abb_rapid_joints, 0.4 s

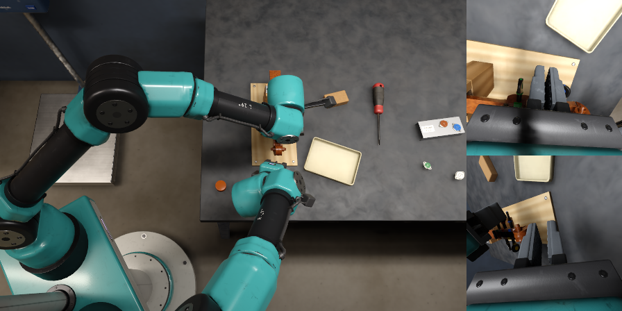R joints -15 36 103 107 -15 120, 647 -43 121, 62 19 -76, -50 -66 -57, 12. L joints -19 51 80 -22 42 0, 762 50 104, 24 -15 -96, -52 -85 1, 5. Camera 399 -198 1041, 17 27 -95, 85 -53 0
T_ROB_R: MoveAbsJ [-15.1,36.5,102.5,107.4,-14.7,119.6], vmax, fine, tool0;
T_ROB_R: g_MoveTo 12.2;
T_ROB_L: MoveAbsJ [-18.6,50.8,79.9,-22.2,41.6,0.5], vmax, fine, tool0;
T_ROB_L: g_MoveTo 5.0;

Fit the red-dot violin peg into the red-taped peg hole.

T_ROB_R: MoveAbsJ [-15.2,36.5,102.6,107.3,-14.7,119.7], vmax, fine, tool0;
T_ROB_L: MoveAbsJ [-15.9,51.8,73.2,-4.1,49.1,-12.7], vmax, fine, tool0;
T_ROB_L: g_MoveTo 0.0;
